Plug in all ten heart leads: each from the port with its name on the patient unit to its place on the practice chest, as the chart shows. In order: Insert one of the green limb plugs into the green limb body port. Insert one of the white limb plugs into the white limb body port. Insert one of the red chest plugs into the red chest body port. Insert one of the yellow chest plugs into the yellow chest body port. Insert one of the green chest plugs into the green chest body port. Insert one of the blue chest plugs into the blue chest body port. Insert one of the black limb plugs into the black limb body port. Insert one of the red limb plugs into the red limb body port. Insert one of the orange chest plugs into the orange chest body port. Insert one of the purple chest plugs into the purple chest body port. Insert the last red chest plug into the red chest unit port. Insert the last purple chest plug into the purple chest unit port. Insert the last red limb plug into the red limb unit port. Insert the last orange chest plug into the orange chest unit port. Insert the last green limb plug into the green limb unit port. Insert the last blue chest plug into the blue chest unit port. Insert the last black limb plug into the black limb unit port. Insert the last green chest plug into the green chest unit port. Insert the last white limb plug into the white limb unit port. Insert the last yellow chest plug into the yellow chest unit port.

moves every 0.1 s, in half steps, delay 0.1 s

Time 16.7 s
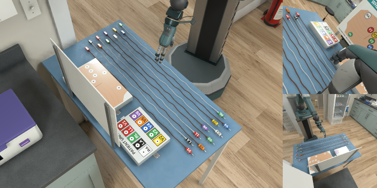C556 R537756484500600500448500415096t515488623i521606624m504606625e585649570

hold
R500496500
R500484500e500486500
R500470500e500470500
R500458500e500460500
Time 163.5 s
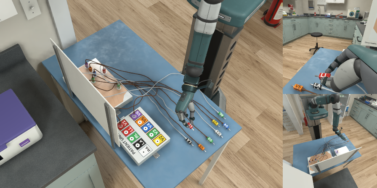C556 R553771398524581447424482437002t515535624i516558625m507545562e565648464

R392468501526476557500t501511497i502489497
R392470506527476556500t501513496i502487495
R392474510527476556500t502514495i502486494
R392474513530474555500t502516494i503484493
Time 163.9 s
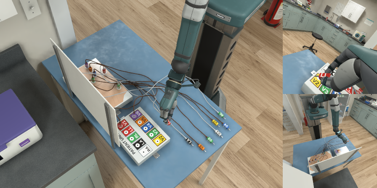C556 R533765399497593464446469422002t515535624i516558625m507545562e559643469

R394480514531474553500i503485494
R398488512532472552500
R405504500533470550500
R417520483532468549500
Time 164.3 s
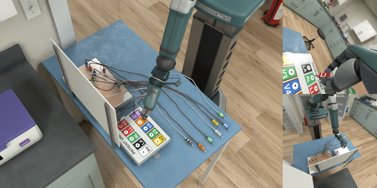C556 R509761402465592482476472407001t516535624i517558625m507545562e552642474

R439548469526470539500
R461568460520476528500
R481566473511486516500
R496550491
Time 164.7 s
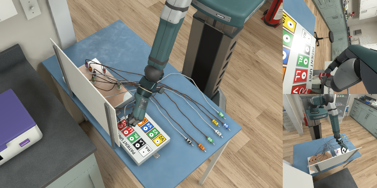C556 R494770396442581489503489401001t516535624i517558625m507545562e546655471

R503526499
Rt502513496i501487495
R503502499t501507498i500492498
Rt501506498i500494498
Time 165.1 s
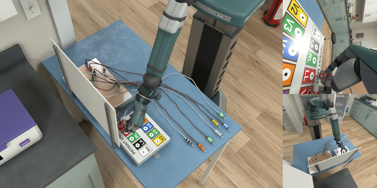C556 R493777395440580489505491401001t516535624i517558625m507545562e546661469

R502500501
hold
hold
R500500500t500508498i501492498m500500501
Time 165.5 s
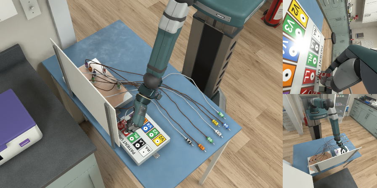C556 R493777395441580489505490401002t516535624i516558625m507545562e546661469

R499504502t501513496i502487495
R499508502502498501500
R499510502
R500510500i502488496
R500510500t501516494i503484494
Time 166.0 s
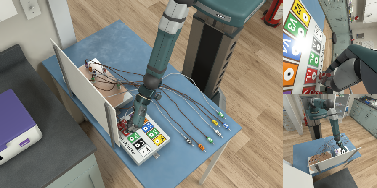C556 R493778395440579489506491401001t516535624i516558625m507545563e545662469

R501510503t501517494
R501510503i503483493
R499514502500500500500t502520492i503479491
R498516503t504526489i505474487
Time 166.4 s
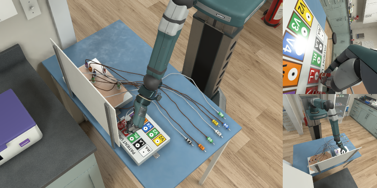C556 R493780395440579489506491401001t515536623i516558625m507545563e545664468

R500516504t504529486i503470484
R500516504t508531484i498468481
R497516505t512535482i505465479
R497518505t513535481
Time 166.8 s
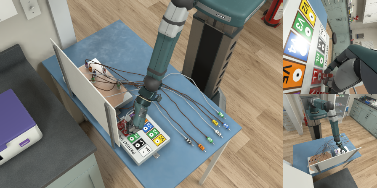C556 R494782395440579489506491401000t509537623i518557625m507545563e545666468

R497520505t514535481
R497518505i507466480
hold
R495516504501502498500
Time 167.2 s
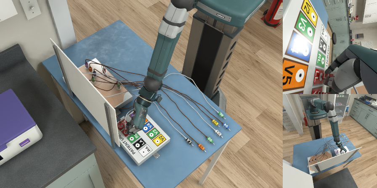C556 R494783395440579489506490401000t509537623i516557625m507545563e545667468

hold
Rt515535481
hold
R495506504t508519493i503481492
R495502504t499500500i500499500
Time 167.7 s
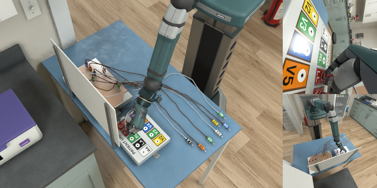C556 R494784395440579489506490401000t510537623i516557625m507545563e545667468

R495500504t500498500i500502500
Rt500496500i500504500
Rt500496500
hold
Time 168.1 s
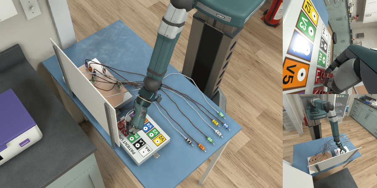C556 R493784396440579489505491401004t510534623i516562625m507545563e545667468

R505486503t500498500
R518464506500498500500
R529438515500496500500
R536412530
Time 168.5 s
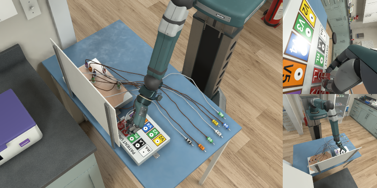C556 R495780396440579489506491401007t510532623i516563625m507545563e546663469

R550406534495502492500t502498501m500498503
R568414526488512477500t504498501i500501500m500499503
R582438511481522461500t504497501i499502500m499499508
R589472495476528451500
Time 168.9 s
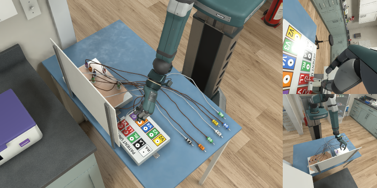C556 R506761402446583487502486401008t511530624i516562625m507544565e552642474

R590498481473532444500t502498500m500500504
R589510478474532443500i500501500m500500502
R589516478474532443500m500500502
R592520482476532442500
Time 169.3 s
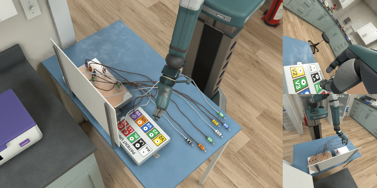C556 R529759399482595476467471410011t515528624i515565625m506543571e561637472

R593524485477532440500m500500502
R591528487480532439500m500500502
R591538484480532439500
R592554482483532439500
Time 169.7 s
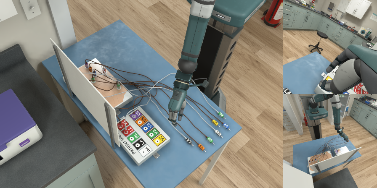C556 R550765395517590461435480427011t515528624i515565625m506543573e568643466

R581572476486528445500
R563588468489520459500
R544588468494512471500
R527568474497508482500
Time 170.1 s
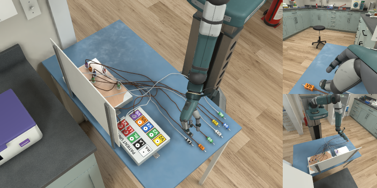C556 R566779390538577448420500440011t515528624i515565625m506543574e573656459

R515542483496504491500
R504518493498502496500
hold
hold
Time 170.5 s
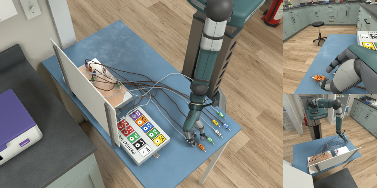C556 R570789385543572445418506443011t515528624i515565625m506543574e575667456

hold
hold
R507510492500498500500t500499500i500501500
R514520485500496500500t500503499i500497499
R514520485t500502500i500498500
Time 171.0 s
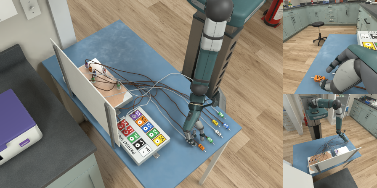C556 R571790385543572445418506443011t515528624i515566625m506543574e575668456

R509514489500498500500t501504499i501496499m500500499
R504510493t500501501i500498501m500501500
Rt500502501i500497501
Rm500500501
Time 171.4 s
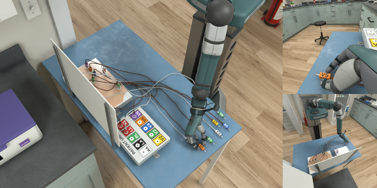C556 R573793382544572446419506442007t515531623i516563625m506543573e576672455

R500502500t500503500i500496500
Rt500505500
Rt500505499i500494498m500500499
Rt501510497i502488496m500500497
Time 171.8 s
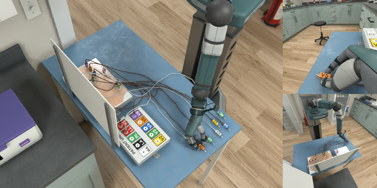C556 R573793382544572446419506442003t515533624i516559626m506543574e576672455

Rt502516494i503482493
Rt502517494m500500497
Rt501511496i502488496m500500497
Rt500506498i500493498m500500497
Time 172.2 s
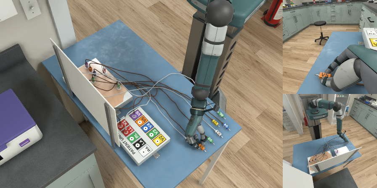C556 R573793382544572446419506442000t515535624i516557625m506543572e576672455

Rm500500497
Ri501493498m500500497
Rt501510497i501491497m500500497
R500498500t501512496i502489496m500500497
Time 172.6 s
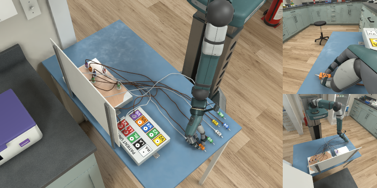C556 R573793382544572446419506442002t515534624i516557625m507544567e576672455

R499478502501498503500t501514495i502487495m500500497
R494452506502494508500t501512496i502489496m500500497
R483426513501490517500t501507498i501493498m500501498
R468412518504486525500t501508498m500501498
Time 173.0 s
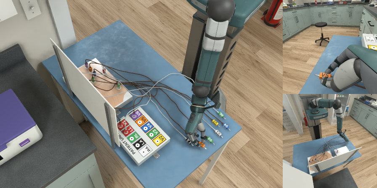C556 R572786383542574448421503439001t515535624i516557625m507544564e576667456

R444420527507480539500i501492497
R421438535509476552500t501510497i502490496
R410454542512474558500t501512497i502488496
R410464547514472559500t501514496i502487495
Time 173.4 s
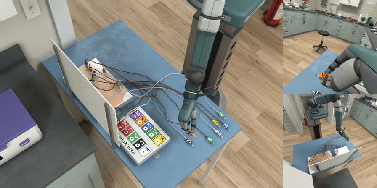C556 R557771390523588457434482427002t515534624i516557625m507545563e571650462

R409470551517472561500t502515495i503485495
R412476555520472561500t502517494i503483493
R415478557521474559500t502516494
R417480558521474559500t502515495i502484494
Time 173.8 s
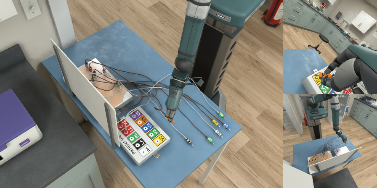C556 R537765402488595471463468413001t515535624i517557625m507545563e562641469

R424484555524474558500t502513496i502487495
R428490548526472557500t502511496i502489496
R432504529529470557500t501506498i500493498
R437520505527470553500t501505498i500494498
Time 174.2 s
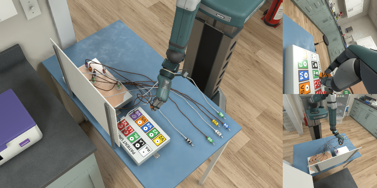C556 R519762413452586481495476403001t515535624i516557625m507545563e556638474

R448546478522472545500t501507498i501493498
R465566461517476533500t501509498i501491497
R482564471510486518500t501512497i502489496
R496550491t501514496i502487495
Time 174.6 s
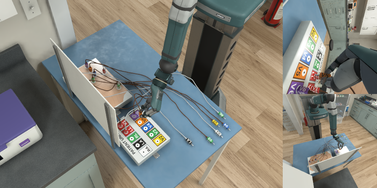C556 R509772408432571482519493402002t515534624i516558625m507545563e551649471

R503528499t502515495i503485494
Rt501508497i502491497
R501500498t501505498i501494498
Rm500500501
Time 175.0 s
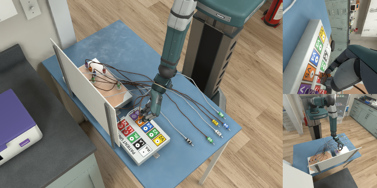C556 R508777407431570482520494402002t516534624i517557625m507545563e550655468

Rt500507498
hold
Ri501493498
Rm500500499
